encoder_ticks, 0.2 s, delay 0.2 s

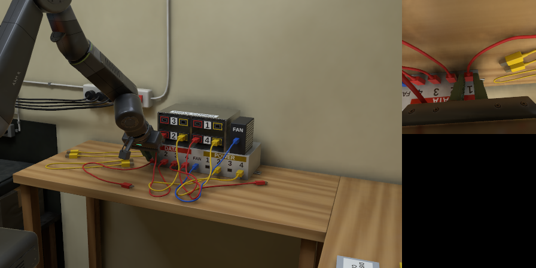R joints 28 41 90 48 16 -62, 584 -273 35, 63 -10 -77, 16 99 0, 16. Torso joints 360. Camera -707 -683 494, 94 19 -27, 20 -98 2
2364,2517,3067,2595,2231,1346,16,360

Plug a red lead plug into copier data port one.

2366,2517,3067,2597,2233,1343,31,360
